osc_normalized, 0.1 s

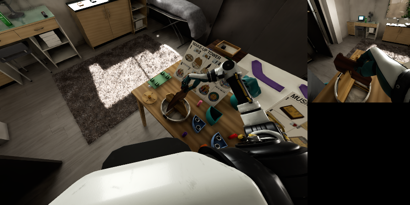R 416 -272 204, -27 58 -77, 78 60 17, 0, tips 17 40 124, 22 55 126, 5 53 125, -12 50 122, -27 50 109. Base. Head -11 59. Camera 59 -19 721, 51 -10 -86, -19 -98 0

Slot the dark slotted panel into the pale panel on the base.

[-0.005, 0.005, -0.003, 0.000, 0.001, -0.020, 1.00, 0.000, 0.000, 0.000, 0.000, 0.000, 0.000, 0.000, 0.000, 0.000, 0.000, 0.000, 0.000, 0.000, 0.000, 0.000, 0.000, 0.000, 0.000, 0.000, 0.000]
